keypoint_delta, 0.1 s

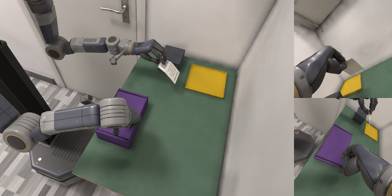R -81 650 336, -20 97 -15, 41 22 88, 30, tips 15 24 124, 21 70 125, 4 70 125, -13 71 121, -27 73 109. L 79 604 632, 81 49 -31, -46 87 18, 0, tips 15 -41 124, 21 -52 125, 4 -53 125, -12 -48 121, -27 -50 109. Base. Camera 1605, 2 81 59, 100 -2 0

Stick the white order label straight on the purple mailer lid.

R500500500498499496502501504t500500500i500500500m500500500r500500500l500500500 L489502468500500502500500502t501492497i499506498m500502499r500500500l500500500 B500500500
